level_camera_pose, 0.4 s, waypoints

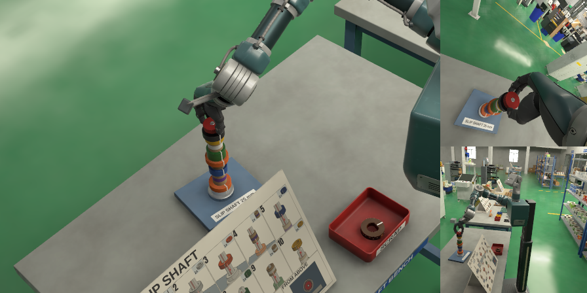R -112 1140 1132, 0 100 0, -47 0 88, 33, tips 9 24 123, 26 71 125, 7 74 125, -9 40 57, -21 41 52. Base. Camera 1396, -6 73 68, 100 8 0
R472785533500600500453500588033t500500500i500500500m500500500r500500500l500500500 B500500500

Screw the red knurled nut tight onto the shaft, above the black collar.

R472785533500600500454500589037t497498500i501502499m499502499r500499501l500499501
